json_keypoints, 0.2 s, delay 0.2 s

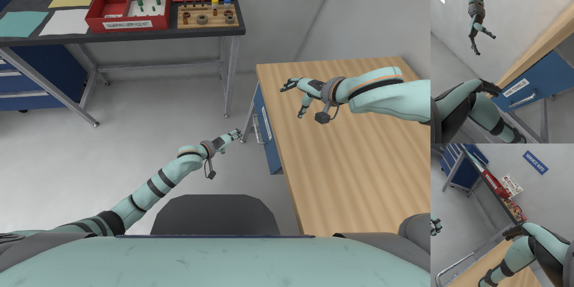R 449 -238 963, 16 7 -98, 90 41 17, 81, tips 12 -10 103, 18 89 104, 4 89 106. L 394 -66 782, 33 -42 -84, -54 65 -53, 81, tips 13 10 103, 18 -89 104, 3 -90 105. Base. Head 0 57. Camera 124 -1 1347, 43 0 -90, 0 -100 0
{"right": {"points": [430.1, -246.3, 1081.0, 404.1, -258.4, 954.1, 494.2, -217.3, 971.5], "thumb": [12.4, -9.9, 103.4], "index": [17.7, 89.3, 104.2], "middle": [3.5, 89.3, 105.6]}, "left": {"points": [354.9, -14.9, 883.2, 367.3, -32.8, 754.9, 421.3, -98.4, 808.7], "thumb": [12.7, 10.4, 102.8], "index": [17.6, -89.2, 103.9], "middle": [3.1, -89.5, 104.9]}, "base": [0.0, 0.0, 0.000], "head": [0.000, 0.998]}

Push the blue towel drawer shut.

{"right": {"points": [430.3, -246.1, 1081.0, 404.2, -258.4, 954.1, 494.4, -217.3, 971.4], "thumb": [12.5, -10.3, 103.7], "index": [17.6, 89.1, 104.2], "middle": [3.6, 89.5, 105.5]}, "left": {"points": [363.1, 14.3, 930.2, 366.6, 9.6, 800.2, 435.9, -49.4, 843.2], "thumb": [13.0, 10.5, 102.7], "index": [17.5, -89.5, 103.7]}, "base": [0.1, 0.0, 0.000]}
